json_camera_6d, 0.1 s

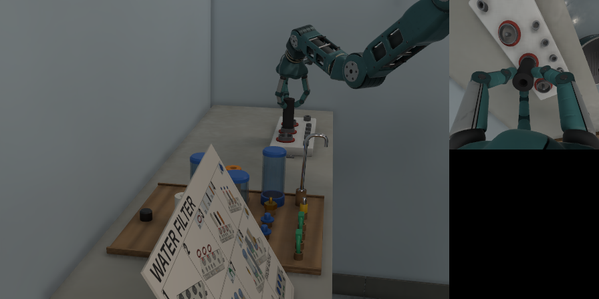R 206 -151 1829, -3 89 46, 25 45 -85, 29, tips 0 -23 152, 20 11 152, -20 12 152. Base. Camera 554, 1 -95 -31
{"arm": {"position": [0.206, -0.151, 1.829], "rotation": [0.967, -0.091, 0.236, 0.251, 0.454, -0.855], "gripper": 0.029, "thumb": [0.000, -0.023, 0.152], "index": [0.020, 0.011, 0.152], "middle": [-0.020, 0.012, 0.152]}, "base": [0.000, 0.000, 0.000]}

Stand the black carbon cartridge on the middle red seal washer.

{"arm": {"position": [0.206, -0.151, 1.829], "rotation": [0.968, -0.091, 0.236, 0.251, 0.455, -0.854], "gripper": 0.015, "thumb": [0.000, -0.012, 0.147], "index": [0.006, 0.003, 0.145], "middle": [-0.006, 0.002, 0.144]}, "base": [0.000, 0.000, 0.000]}
